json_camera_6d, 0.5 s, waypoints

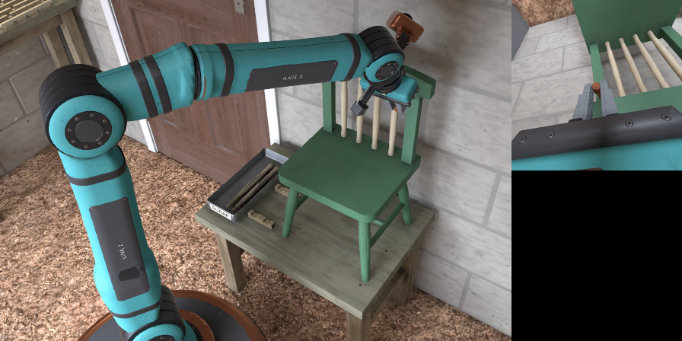R 321 -147 1188, 41 34 85, -77 -37 52, 13. Camera 1242, -11 -73 -68
{"arm": {"position": [0.321, -0.147, 1.188], "rotation": [-0.490, 0.865, -0.110, -0.772, -0.372, 0.516], "gripper": 0.013}}

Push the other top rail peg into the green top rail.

{"arm": {"position": [0.338, -0.163, 1.200], "rotation": [-0.488, 0.866, -0.107, -0.770, -0.369, 0.520], "gripper": 0.000}}
